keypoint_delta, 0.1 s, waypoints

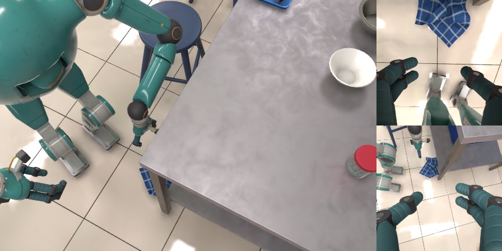R -338 853 238, 42 86 30, 78 -17 -60, 50, tips 0 -34 145, 12 33 146, -12 33 147. L -175 1356 569, 0 100 0, -49 1 -87, 66, tips 0 42 145, 12 -40 146, -12 -41 147. Camera 1723, 0 91 41, 100 0 0

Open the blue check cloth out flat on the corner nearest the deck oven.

R499500500506500497499500502t500500500i500500500m500500501 L485548478541501484460501515t500500500i500500500m500500500
